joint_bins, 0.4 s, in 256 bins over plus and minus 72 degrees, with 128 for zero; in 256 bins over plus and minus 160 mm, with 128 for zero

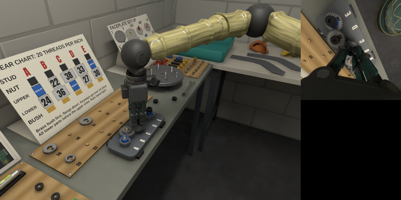R joints 100 31 79 101 -83 -83 -164, 740 -32 70, 0 0 -100, -79 61 0, 19. Torso joints 564. Camera 356 402 509, 51 -67 -53, -79 -61 1

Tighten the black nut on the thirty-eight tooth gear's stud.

130 128 125 128 130 130 202 0 128
